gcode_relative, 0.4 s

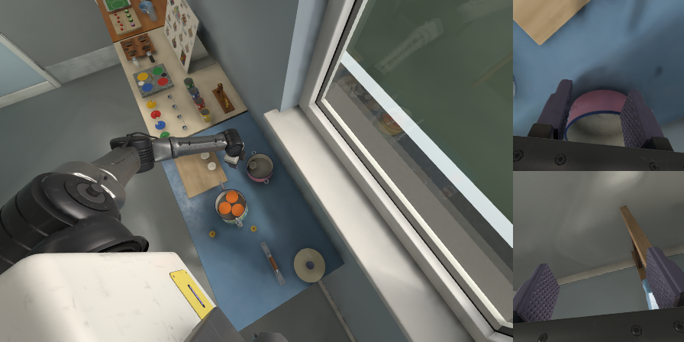R -289 -111 116, 0 0 -100, 42 91 0, 94. L 397 385 92, 0 0 -100, 90 43 0, 54. Base. Head 46 69. Camera 198 40 952, 25 26 -93, 72 -69 0

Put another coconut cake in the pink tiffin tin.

T2 G91 G1 X-62.1 Y60.0 Z-9.6 A0.1 B-0.1 C2.5 S53.7
